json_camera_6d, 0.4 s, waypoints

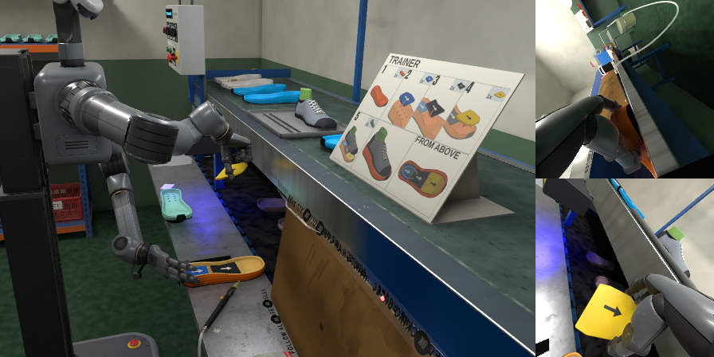R -84 -24 1436, 19 93 32, 53 -37 76, 41, tips 16 4 123, 26 79 124, 6 45 63, -14 43 57. L -218 265 1406, 95 9 30, -27 -22 94, 93, tips 22 -16 123, 29 -104 123, 6 -147 107, -21 -140 102. Base. Camera 751, 2 -94 -33
{"right": {"position": [-0.084, -0.024, 1.436], "rotation": [-0.826, -0.028, 0.563, 0.531, -0.371, 0.762], "gripper": 0.041, "thumb": [0.016, 0.004, 0.123], "index": [0.026, 0.079, 0.124], "middle": [0.006, 0.045, 0.063], "ring": [-0.014, 0.043, 0.057]}, "left": {"position": [-0.218, 0.265, 1.406], "rotation": [-0.149, 0.972, 0.182, -0.275, -0.218, 0.936], "gripper": 0.093, "thumb": [0.022, -0.016, 0.123], "index": [0.029, -0.104, 0.123], "middle": [0.006, -0.147, 0.107], "ring": [-0.021, -0.140, 0.102]}, "base": [0.000, 0.000, 0.000]}

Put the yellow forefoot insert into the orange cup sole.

{"right": {"position": [-0.062, 0.107, 1.441], "rotation": [-0.955, 0.199, 0.222, 0.121, -0.421, 0.899], "gripper": 0.027, "thumb": [0.019, 0.026, 0.122], "index": [0.025, 0.063, 0.122], "middle": [0.006, 0.045, 0.063], "ring": [-0.013, 0.043, 0.057]}, "left": {"position": [-0.218, 0.265, 1.406], "rotation": [-0.149, 0.971, 0.185, -0.275, -0.220, 0.936], "gripper": 0.078, "thumb": [0.026, -0.049, 0.115], "index": [0.026, -0.077, 0.128], "middle": [0.006, -0.147, 0.106], "ring": [-0.021, -0.140, 0.102]}, "base": [0.000, 0.000, 0.000]}
